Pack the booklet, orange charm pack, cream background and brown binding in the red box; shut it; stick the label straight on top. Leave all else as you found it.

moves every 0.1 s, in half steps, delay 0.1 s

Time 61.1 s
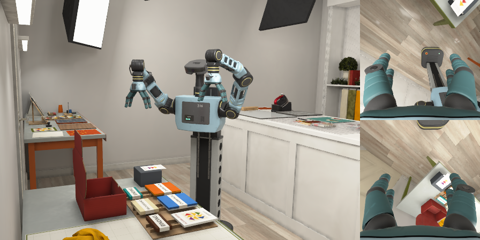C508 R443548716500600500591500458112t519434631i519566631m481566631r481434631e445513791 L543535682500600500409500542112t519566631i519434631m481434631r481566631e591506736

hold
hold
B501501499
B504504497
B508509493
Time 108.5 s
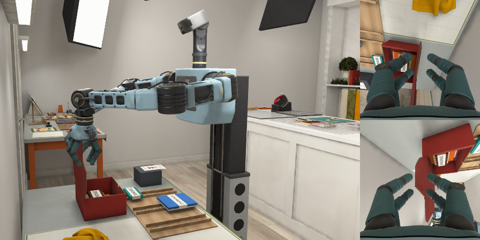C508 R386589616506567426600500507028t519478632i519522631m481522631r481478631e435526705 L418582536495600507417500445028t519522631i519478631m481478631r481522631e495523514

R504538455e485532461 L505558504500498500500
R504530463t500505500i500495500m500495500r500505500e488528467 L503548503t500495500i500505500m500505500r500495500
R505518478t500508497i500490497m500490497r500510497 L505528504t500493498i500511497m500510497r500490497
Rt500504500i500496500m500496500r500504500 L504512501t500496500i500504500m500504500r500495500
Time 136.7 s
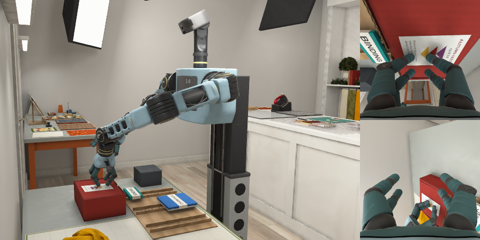C508 R411592627432564466558576527080t518452631i519548631m481548631r481453631e461548720 L422614585483594529410497457021t518519631i519482631m481482631r481518631e487531526

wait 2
Lt501499501
R503502497
Lt501498501
Li500501501
L503514499503500499500
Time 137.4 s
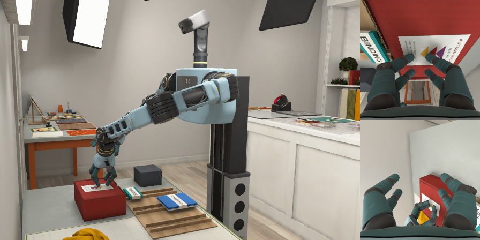C508 R411592626432564466558576527080t518452631i519548631m481548631r481453631e461549720 L422614585483594529410496457020t518518631i519481631m481482631r481518631e487531526

Lt501499500
hold
L504510499t501505500i500496501m500495500r500506500
L505492497t501519500i500482501m500483500r500517500
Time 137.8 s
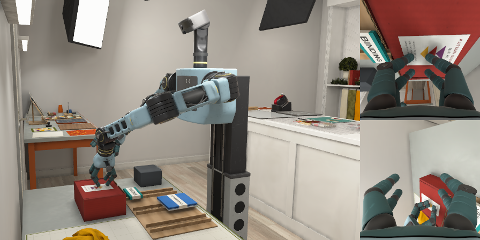C508 R411592626432564466558576527080t518452631i519548631m481548631r481453631e461549720 L422614585483594529410497457021t518518631i519481631m481481631r481519631e487532526

L507468492t501536498i500465499m500472500r500529500
L517436474t501538497i500460497m500475500
L534414454t500517498i500480498
L553418433t499501500i500496499e552446426
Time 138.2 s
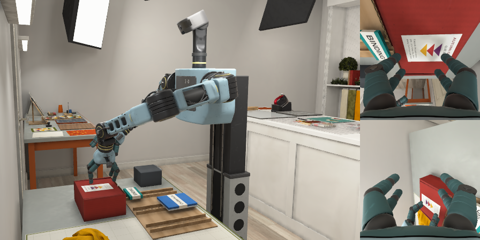C508 R410593626432565466559576527080t518452631i519548631m481548631r481453631e461548720 L424605581483594530410497457091t520555629i519447630m481455632r481545631e490527520

L567434417t499494502e568452421
L572450408i500504501r500502500e580462423
L575458407t500498501
L572462410t500499500
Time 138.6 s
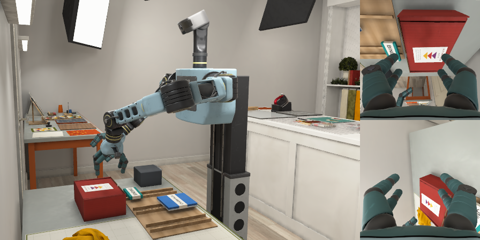C508 R411592626432565466558576527080t518452631i519548631m481548631r481453631e461548720 L436595566482594530410497457082t519549631i519451631m481453631r481548631e504519506

L567466417i500501500m500499500
L553474435
L538480454
L521490473
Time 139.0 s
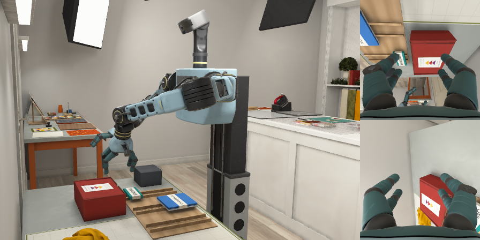C508 R411592626432565466558576527080t518452631i519548631m481548631r481453631e461548720 L446590554483594530410497457080t519548631i519452631m481452631r481548631e518517499

hold
hold
hold
L504498501
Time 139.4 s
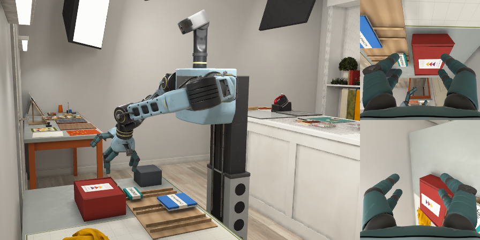C508 R411592626432565466558576527080t518452631i519548631m481548631r481453631e461549720 L447589552483594530410497457080t519548631i519452631m481452631r481548631e519517498

L504498501
hold
hold
hold
hold
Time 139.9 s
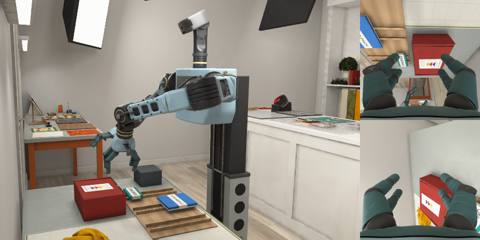C508 R411592626432565466558576527080t518452631i519548631m481548631r481453631e461549720 L447589552483594530410498457080t519548631i519452631m481452631r481548631e519517498

hold
hold
hold
hold
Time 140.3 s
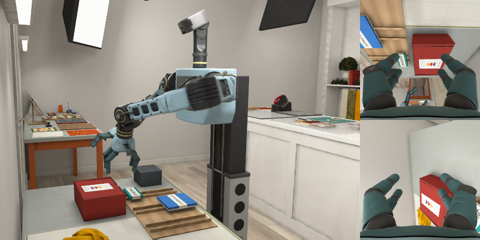C508 R411592626432565466558576527080t518452631i519548631m481548631r481453631e461549720 L447589552483594530410498457080t519548631i519452631m481452631r481548631e519517498

done
